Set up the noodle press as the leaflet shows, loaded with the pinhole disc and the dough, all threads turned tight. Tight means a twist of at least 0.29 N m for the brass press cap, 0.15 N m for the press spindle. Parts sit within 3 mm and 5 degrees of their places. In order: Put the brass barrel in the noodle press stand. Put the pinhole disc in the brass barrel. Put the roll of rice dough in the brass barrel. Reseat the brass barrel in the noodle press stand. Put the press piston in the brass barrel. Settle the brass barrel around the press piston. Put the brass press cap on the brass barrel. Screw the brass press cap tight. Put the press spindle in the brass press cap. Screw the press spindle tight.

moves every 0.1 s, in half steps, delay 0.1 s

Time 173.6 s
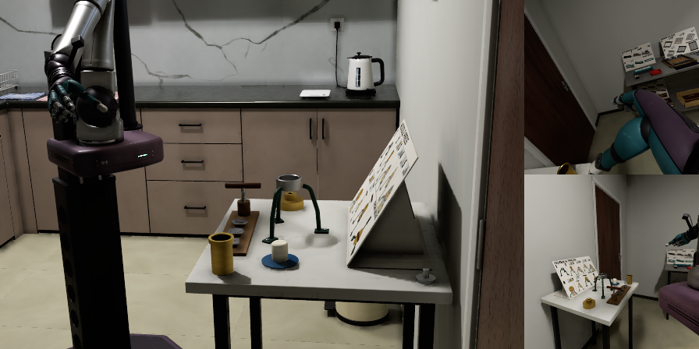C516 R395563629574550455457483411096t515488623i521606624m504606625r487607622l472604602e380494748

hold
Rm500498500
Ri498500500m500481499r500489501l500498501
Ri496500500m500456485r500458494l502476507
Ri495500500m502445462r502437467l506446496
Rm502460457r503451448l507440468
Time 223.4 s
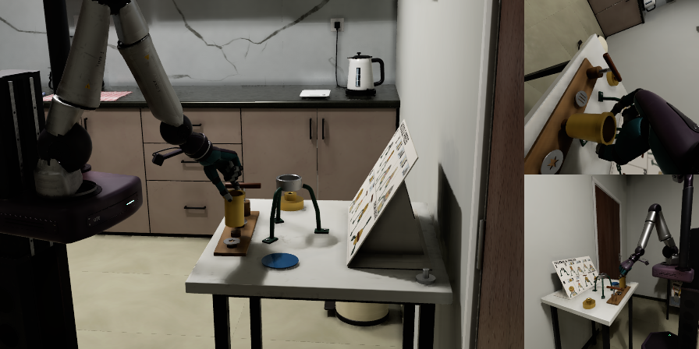C516 R477624647549586485529500596034t516513624i516579625m506545562r490543556l478542551e421498601

hold
hold
hold
hold
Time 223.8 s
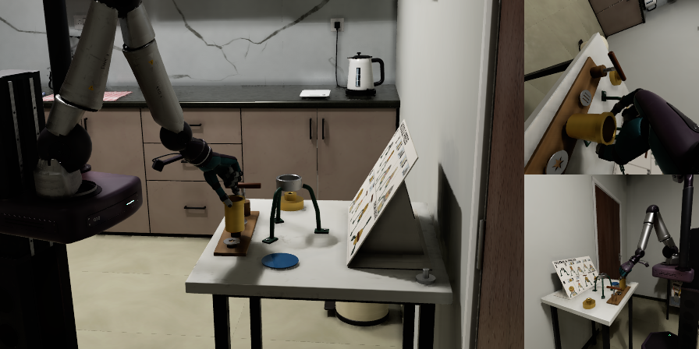C516 R477626647549586485529500596034t516513624i516579625m506545562r490543556l478542551e424499602

hold
hold
hold
hold
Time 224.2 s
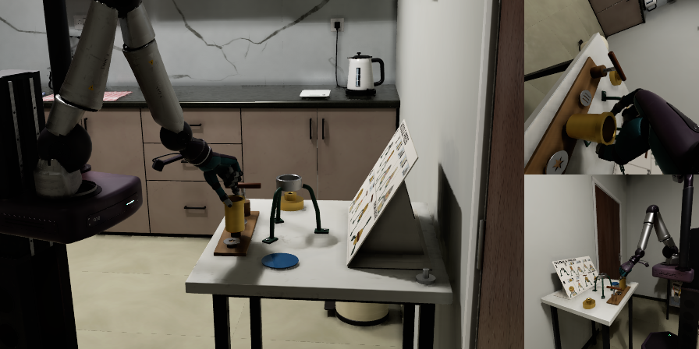C516 R477626647549586485529500596034t516513624i516579625m506545562r490543556l478542551e424499602

hold
hold
hold
hold
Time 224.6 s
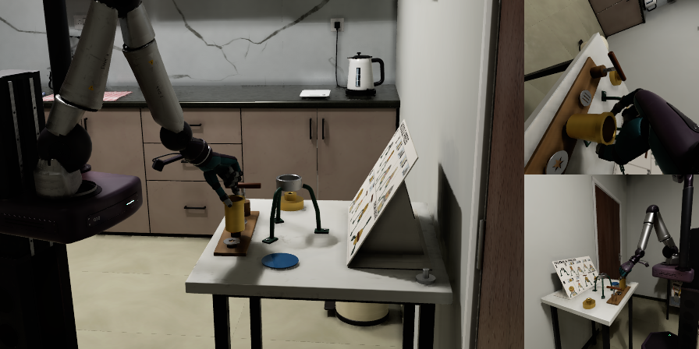C516 R477626647549586485529500596034t516513624i516579625m506545562r490543556l478542551e424499602

hold
hold
hold
hold
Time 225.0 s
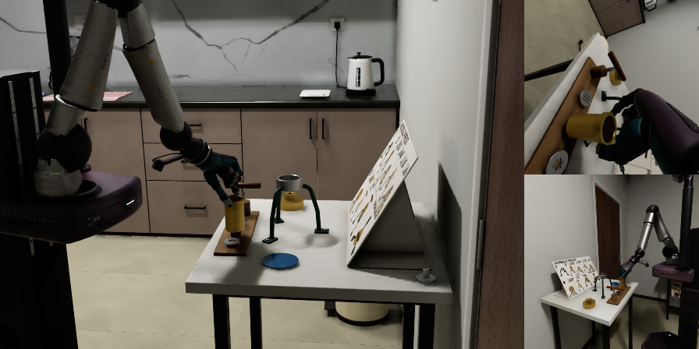C516 R477626647549586485529500596034t516513624i516579625m506545562r490543556l478542551e424499602

hold
R497502500
R500508500
R500512500
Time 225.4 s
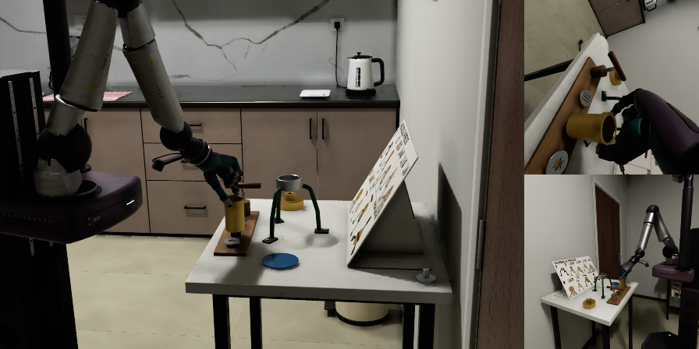C516 R477626647549586485529500596034t516513624i516579625m506545562r490543556l478542551e424499602

R498514499
R498514499
R496512499
R497508500
